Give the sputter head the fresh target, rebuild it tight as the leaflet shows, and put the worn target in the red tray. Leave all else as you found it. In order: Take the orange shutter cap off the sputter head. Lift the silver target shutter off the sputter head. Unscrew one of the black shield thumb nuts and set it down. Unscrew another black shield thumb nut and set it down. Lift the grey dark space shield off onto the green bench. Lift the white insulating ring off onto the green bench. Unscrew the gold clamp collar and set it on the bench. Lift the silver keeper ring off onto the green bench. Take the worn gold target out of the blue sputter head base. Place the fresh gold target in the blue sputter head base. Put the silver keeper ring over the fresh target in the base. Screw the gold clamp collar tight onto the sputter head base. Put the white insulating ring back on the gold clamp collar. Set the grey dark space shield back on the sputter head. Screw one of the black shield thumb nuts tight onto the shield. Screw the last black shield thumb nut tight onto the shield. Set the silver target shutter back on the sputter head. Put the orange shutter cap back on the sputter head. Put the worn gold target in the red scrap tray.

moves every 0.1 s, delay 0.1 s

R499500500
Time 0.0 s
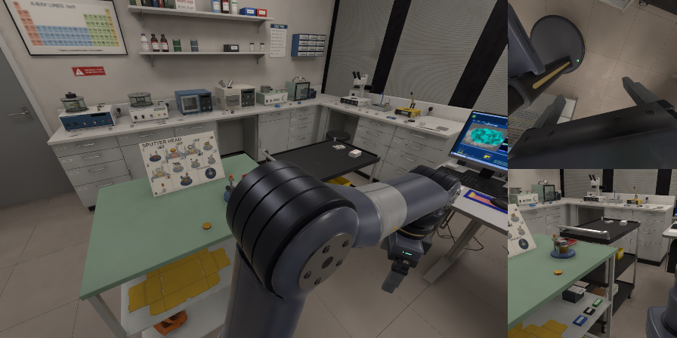C530 R577612323500600500546500589110e506535283 E438530

B501498497
B503491488
B506482476
B509474463
B511467453
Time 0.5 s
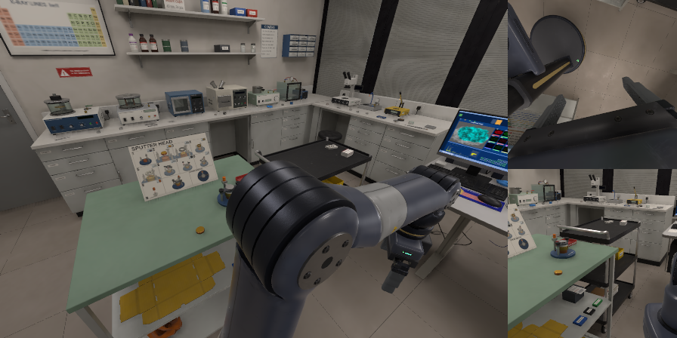C530 R577612323500600501546500589110e506535282 E438530

B513459443
B515453436
R500500502 B516451432
B517447425
B516447425
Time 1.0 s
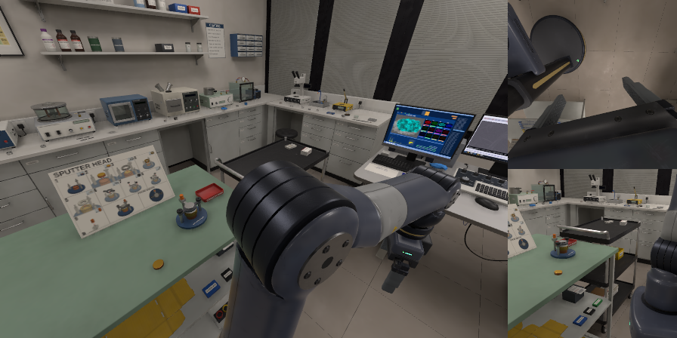C530 R577612323500600500546500589110e506535280 E438530

B516445424
B516448429
B516451432
B515455437
B513461445
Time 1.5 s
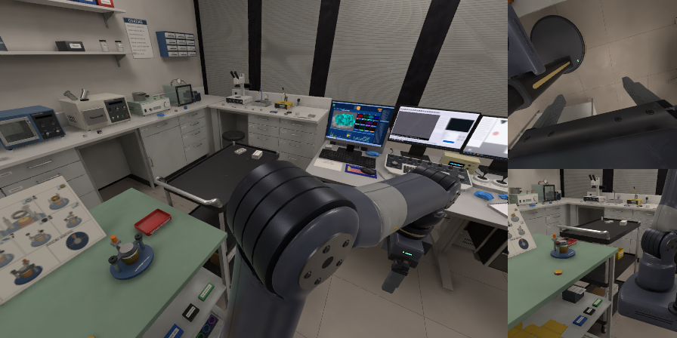C530 R577612323500600500546500589110e506535280 E438530

B510468454
B508475465
B506483477
B503493490
hold
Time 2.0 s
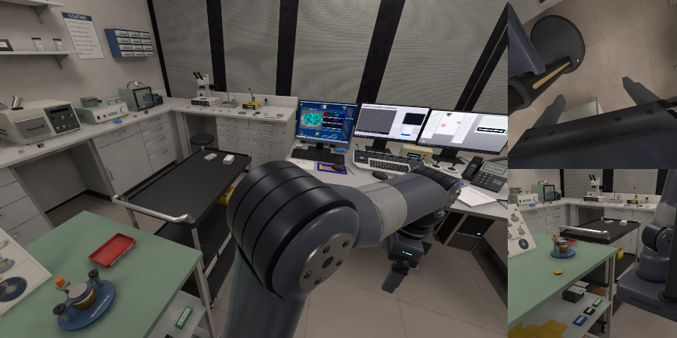C530 R577613323500600500546500589110e506535282 E438530

hold
hold
hold
E505501
E523504
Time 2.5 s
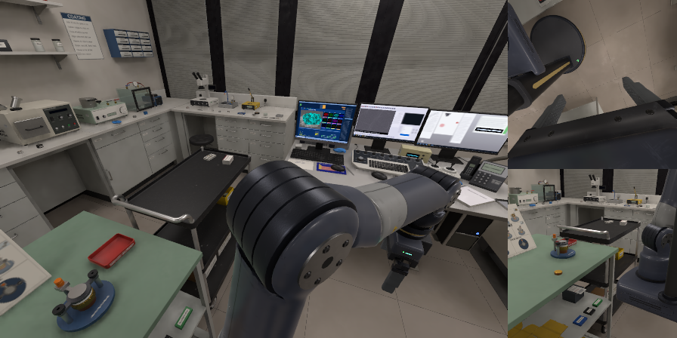C530 R577612323500600500546500589110e506535283 E438530

E551508
E585513
E614518
E634521
E643522
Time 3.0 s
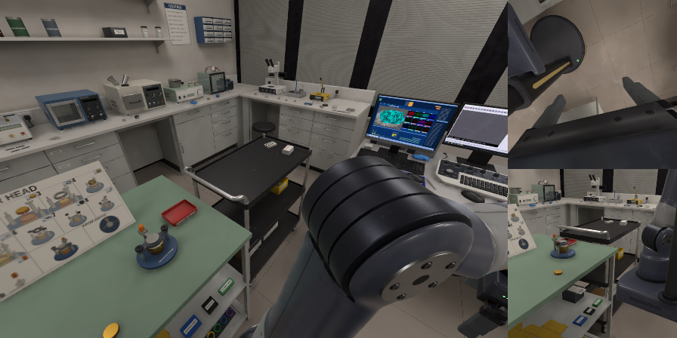C534 R608611287500600501576500565110e527534276 E460534

E639521
E623519
E596515
E561510
hold
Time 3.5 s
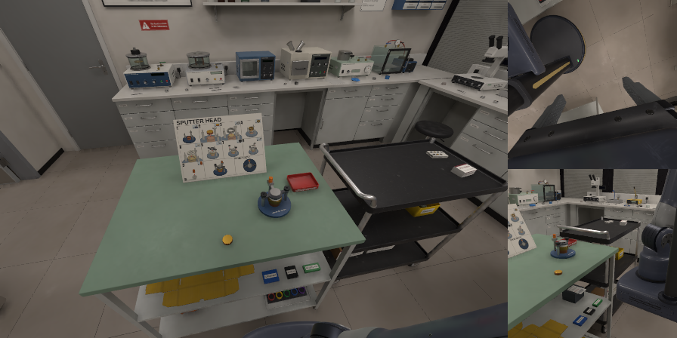C540 R622609205500600501600500503110e552531248 E498540

hold
hold
hold
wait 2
R499500516500499500460
R497500533500499500460
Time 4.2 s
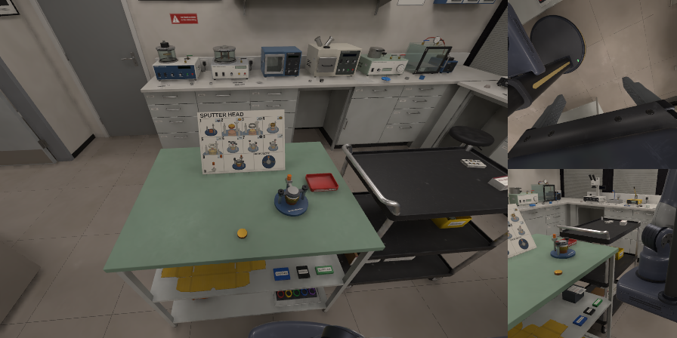C541 R620608197500600501600500496110e554531244 E502540

R496500547500499500460
R496501552500498500460
R496501555500498500460
R496500555500498500460
R496501556500498500463
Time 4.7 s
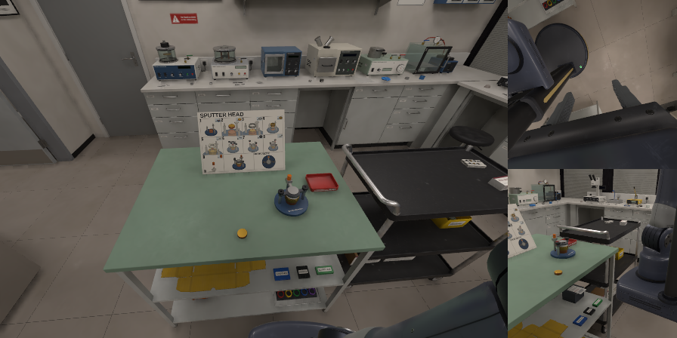C541 R618609221500600500600500499070e544529253 E503540

R496501555501498500500
R495501554501498500500
R494501555501498500500
R492501556501498500500
R491501553501498500500
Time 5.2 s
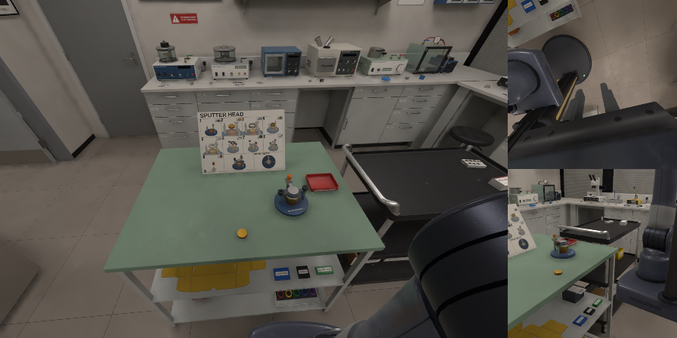C541 R615610251500600500600500503033e535529255 E503540

R490502554501498500500
R488502553501498500500
R486502554501498500500
R485502553501498500500
R484502554500498500500
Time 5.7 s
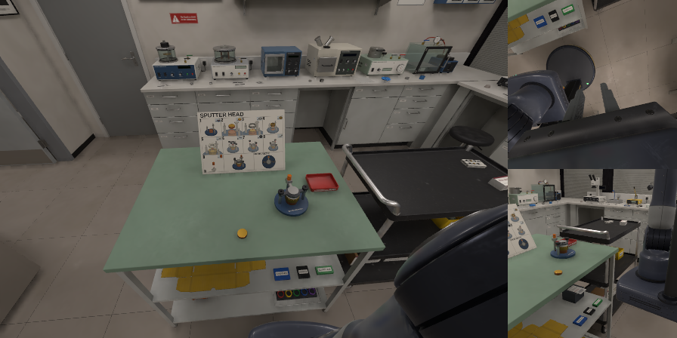C541 R609611279500600500600500507033e533529253 E503540

R483502552500498500500
R481503552501498501500
R480503551501498501500
R478503551501498500500
R477503551501498500500
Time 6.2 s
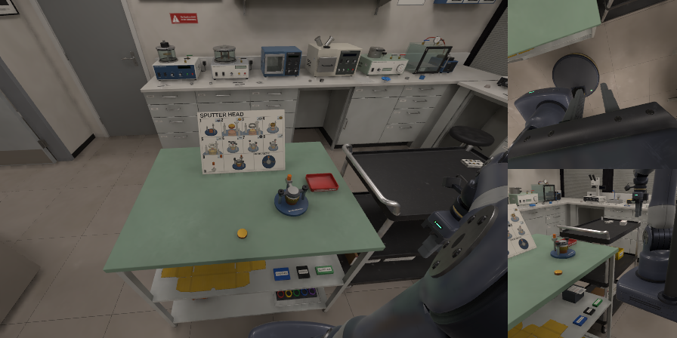C541 R599612307500600499599500510033e538529256 E503540

R476503549501498500500
R475503548501498500500
R473503548501498501500
R472503548501498501500
R471503547
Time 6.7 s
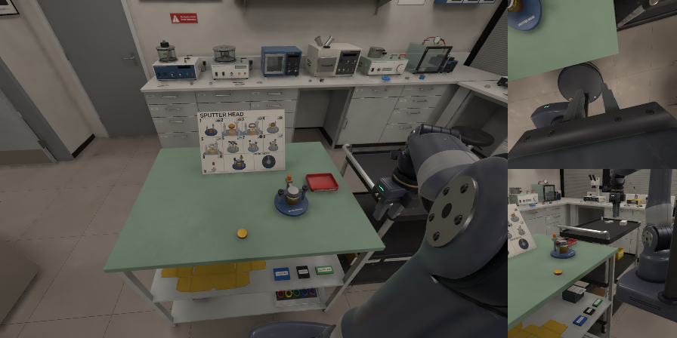C541 R585614334500600499599500514033e544530266 E503540

R470503545501498500500
R469504546
R469504546501498501500
R470503545501498501500
R470503544500498500500
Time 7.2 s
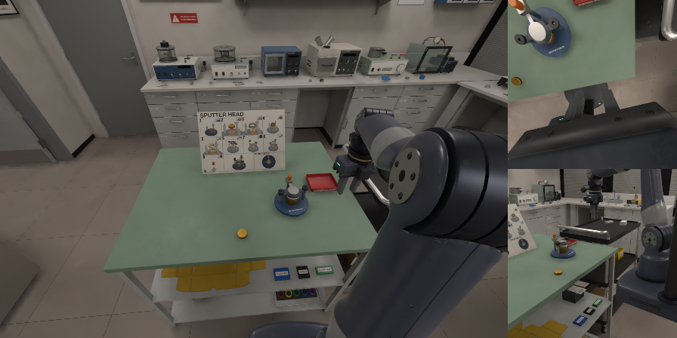C541 R568615359500600500598500517033e546533282 E503540

R469504545500498500500
R470504544501498500500
R469504545501498501500
R469503544501498501500
R470503543501498500500
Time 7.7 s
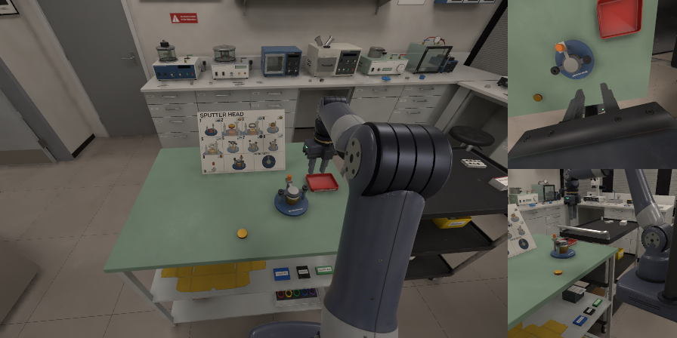C541 R551617383500600499598500521033e543542302 E503540

R471505541
R478513531501499500500
R488519518
R495517507
R499511501
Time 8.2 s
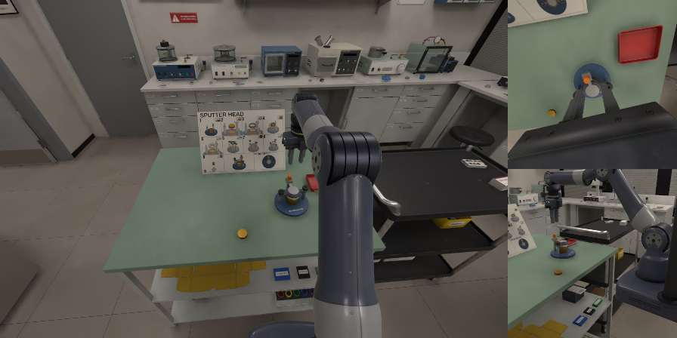C541 R538623402501600500597500523033e538555319 E503540

R501506499
hold
hold
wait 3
R501498498
R502498497
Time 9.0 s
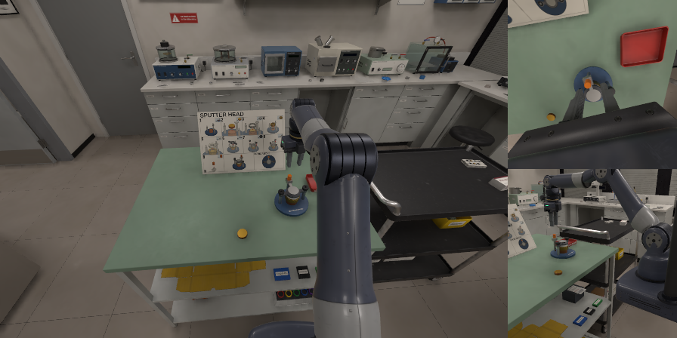C541 R538627403500600500597500523033e538556319 E503540

hold
hold
hold
R496511496
R493522494
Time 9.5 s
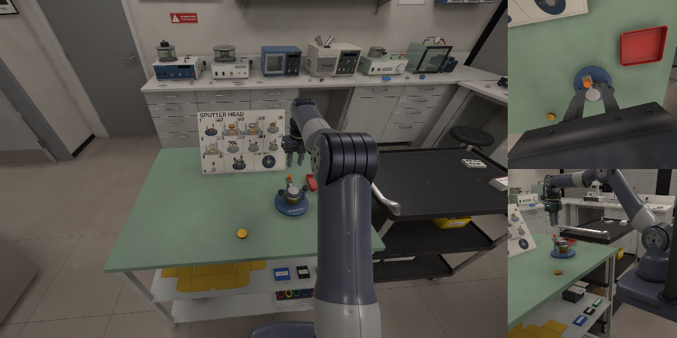C541 R538627402500600500597500523033e538556319 E503540

R493526494500499501500
R495525495
R497522496500500500500
R499517498
R500510499
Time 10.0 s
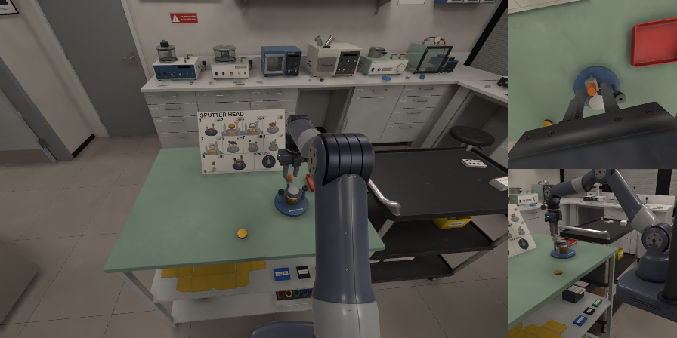C541 R535641400500600500597500524033e537556320 E502540

hold
hold
hold
R501499499500500500477
hold
hold
